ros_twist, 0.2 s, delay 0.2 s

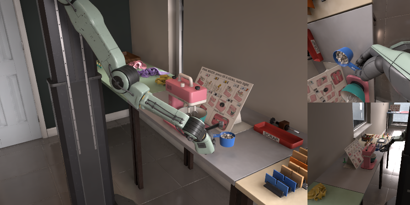R 406 464 896, -67 73 -14, 23 2 -97, 2, tips 21 44 148, 30 67 150, 8 64 148, -13 51 67. Base. Camera 1277 -299 1549, -81 44 -39, 49 87 -3

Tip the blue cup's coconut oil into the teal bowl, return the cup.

twist: {linear: {x: -0.099, y: 0.022, z: 0.074}, angular: {x: -0.05, y: 0.07, z: -0.27}}
gripper: {position: 0.000}
thumb: {thumb_x: 0.000, thumb_y: 0.000, thumb_z: 0.000}
index: {index_x: 0.000, index_y: 0.000, index_z: 0.000}
middle: {middle_x: 0.000, middle_y: 0.000, middle_z: 0.000}
ring: {ring_x: 0.000, ring_y: 0.000, ring_z: 0.000}
cmd_vel: {linear: {x: 0.000, y: 0.000}, angular: {z: 0.00}}
